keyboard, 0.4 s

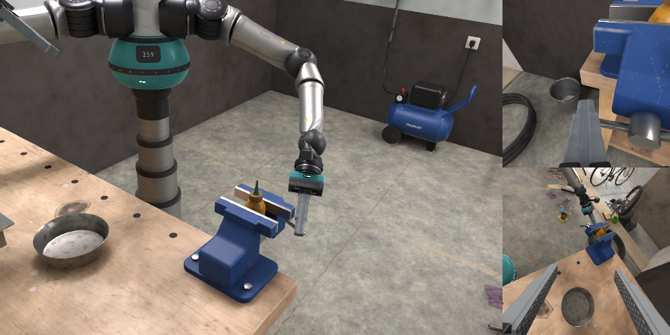R -387 248 853, 77 64 -7, 24 -38 -90, 80. L 143 611 775, -16 54 -82, -98 -1 18, 0. Camera 647, 3 50 86, 100 -6 0

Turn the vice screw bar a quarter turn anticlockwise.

L> a21 f35 w18 k1 q1
